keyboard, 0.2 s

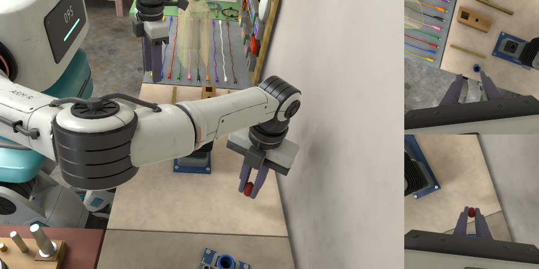R 152 563 400, 1 100 0, 85 -1 -52, 18. L -102 505 753, 0 100 0, 46 0 -89, 50. Base. Camera 644, 6 70 71, 100 -8 0

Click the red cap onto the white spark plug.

R> a16 r36 w20 x10
